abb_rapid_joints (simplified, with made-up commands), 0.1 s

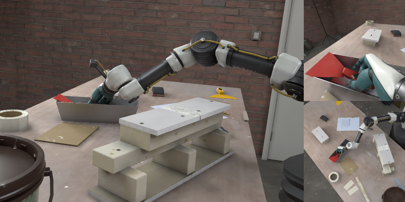R joints -44 113 66 64 -45 157, 437 -826 52, 51 -34 -79, -56 -83 -1, 22, tips 16 20 124, 15 71 126, 7 43 70, -10 41 60, -22 40 55. Torso joints 273. Camera 957 383 416, -54 -80 -24, -83 55 6
MoveAbsJ [-44.1,112.7,65.9,64.0,-44.6,157.4], v10, fine, tool0;
g_MoveTo 21.9;
Set_thumb [15.5,20.2,124.2];
Set_index [15.4,70.8,125.5];
Set_middle [6.7,43.4,69.9];
Set_ring [-9.8,41.1,60.3];
Set_little [-21.9,39.9,55.0];
Set_torso [272.9];

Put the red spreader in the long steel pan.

MoveAbsJ [-41.0,112.1,66.7,63.6,-46.5,155.4], v150, fine, tool0;
g_MoveTo 9.3;
Set_thumb [15.5,32.2,122.2];
Set_index [16.4,60.8,123.5];
Set_middle [6.7,43.4,71.9];
Set_ring [-9.8,40.1,63.3];
Set_little [-20.9,38.9,58.0];
